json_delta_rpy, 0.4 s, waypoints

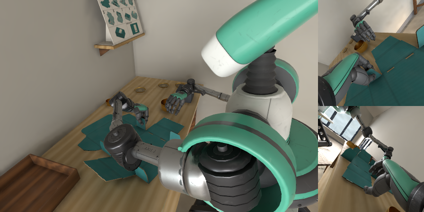R 448 -289 60, 6 62 -79, 5 78 62, 47, tips 15 16 125, 21 77 125, 4 77 126, -12 78 122, -28 80 109. L 546 -131 50, -2 -10 -99, 17 98 -11, 2, tips 15 -36 124, 21 -54 126, 4 -54 125, -13 -52 122, -28 -53 110. Base. Camera 37 463 628, 48 -70 -52, -83 -56 -1

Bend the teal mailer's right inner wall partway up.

{"right": {"position": {"x": -1.2, "y": 13.4, "z": -5.7}, "rotation": {"roll": 0.0, "pitch": 0.0, "yaw": -0.5}, "thumb": {"thumb_x": 0.0, "thumb_y": 0.1, "thumb_z": 0.0}, "index": {"index_x": -0.8, "index_y": 0.7, "index_z": 0.2}, "middle": {"middle_x": 0.0, "middle_y": 0.2, "middle_z": 0.0}, "ring": {"ring_x": 0.0, "ring_y": 0.2, "ring_z": 0.0}, "little": {"little_x": 0.1, "little_y": 0.1, "little_z": 0.0}}, "left": {"position": {"x": 1.3, "y": 7.8, "z": 39.6}, "rotation": {"roll": -5.9, "pitch": 0.9, "yaw": -0.5}, "grip": 0.00, "thumb": {"thumb_x": 1.4, "thumb_y": -16.6, "thumb_z": -6.0}, "index": {"index_x": -0.8, "index_y": 10.7, "index_z": -4.0}, "middle": {"middle_x": -0.1, "middle_y": 4.3, "middle_z": -1.8}, "ring": {"ring_x": 0.0, "ring_y": 4.6, "ring_z": 0.0}, "little": {"little_x": 0.0, "little_y": 4.2, "little_z": 0.0}}}
